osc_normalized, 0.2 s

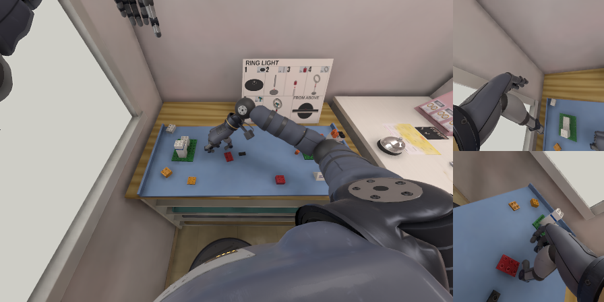R 494 -159 898, 0 0 -100, 14 99 0, 27, tips 16 17 107, 16 76 108, 6 44 74, -10 40 66, -22 39 59. L 650 -45 1311, 0 0 -100, -98 -18 0, 96, tips 15 12 123, 21 -106 124, 4 -106 125, -13 -107 122, -28 -104 102. Head -24 53. Camera 118 -29 1429, 55 -24 -80, -40 -92 0

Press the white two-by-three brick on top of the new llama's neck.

[-0.032, -0.026, -0.095, 0.000, 0.000, 0.000, 0.44, 0.000, 0.000, 0.000, 0.000, 0.000, 0.000, 0.000, 0.000, 0.000, 0.000, 0.000, 0.000, 0.000, 0.000, 0.000, 0.000, 0.000, 0.000, 0.000, 0.000, 0.000, -1.00, 0.000, 0.000, 0.000, 0.000, 0.000, 0.000, 0.000, 0.000, 0.000, 0.000, 0.000, 0.000, 0.000, 0.000, 0.000, 0.000, 0.000]
